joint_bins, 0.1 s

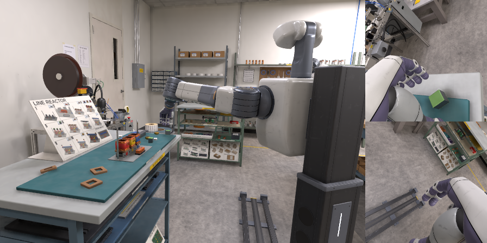R joints 100 81 -69 118 84 -88 37, 468 -368 1125, 0 -1 -100, 100 0 0, 66, tips 15 6 125, 24 87 126, 6 87 126, -9 40 66, -21 39 60. L joints 98 34 -112 53 91 -45 26, 776 316 937, 0 0 -100, -100 -3 0, 70, tips 15 -4 125, 21 -90 125, 4 -90 125, -12 -90 122, -28 -91 109. Torso joints 650. Base. Camera -637 689 1223, 93 -31 -18, -31 -95 2

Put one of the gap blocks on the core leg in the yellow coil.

128 128 128 128 128 128 128 176 128 128 128 128 128 128 128 128 128 128 128 128 128 128 128 126 127 125 128 122 131 139 161 128 123 128 128 134 128 128 134 128 128 134 128 128 134 129 128 128 128 128
